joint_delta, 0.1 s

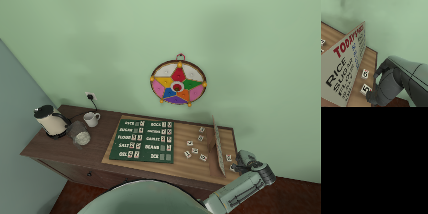R joints 80 17 79 25 -69 -43, 275 -550 96, 1 3 -100, 76 -65 -1, 30, tips 20 22 149, 20 90 150, 8 52 90, -13 49 79. Torso joints 811. Base. Head -16 49. Camera 105 -23 968, 63 -19 -75, -28 -96 0

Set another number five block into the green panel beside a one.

R498496459498561485500t500500500i500500500m500500499r500500500 B500500500
